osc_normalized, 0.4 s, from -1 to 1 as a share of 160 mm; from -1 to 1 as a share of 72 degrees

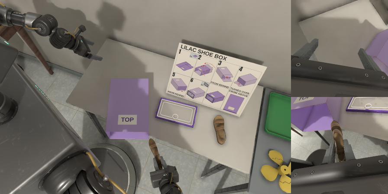R 319 -267 840, 40 73 -55, 87 -50 -4, 23. L 461 359 944, 62 -17 -77, -26 -97 0, 110. Base. Camera 162 -365 1798, 31 35 -88, 73 -69 -1

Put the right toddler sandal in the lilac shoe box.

[-0.427, 0.434, -0.154, 0.010, 0.005, 0.058, 0.66, -0.002, -0.001, 0.001, 0.000, 0.000, 0.000, -1.00, 0.000, 0.000, 0.000]
